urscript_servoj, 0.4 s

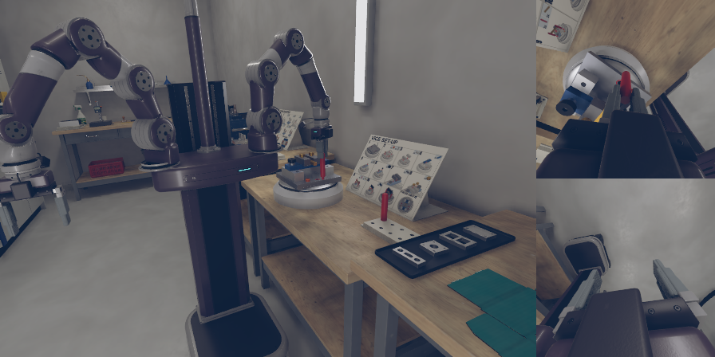R joints 54 14 24 104 0 38 -54, 268 -479 255, 0 0 -100, 0 -100 0, 94. L joints 104 2 37 112 3 29 -81, -7 476 229, 3 1 -100, 44 -90 0, 21. Torso joints 729. Base. Camera 1073 -214 537, -89 35 -30, 39 92 -6
servoj([0.9482, 0.2491, 0.4120, 1.8173, 0.0004, 0.6651, -0.9485]) # right
rq_move(0) # right
servoj([1.8209, 0.0296, 0.6528, 1.9530, 0.0585, 0.5013, -1.4196]) # left
rq_move(198) # left
set_torso([0.729])
set_base([0.000, 0.000, 0.0000])

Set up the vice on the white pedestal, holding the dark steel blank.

servoj([1.8905, 0.0457, 0.6549, 1.9412, 0.0338, 0.4960, -1.4134]) # left
rq_move(255) # left
set_base([0.000, 0.000, -0.0001])
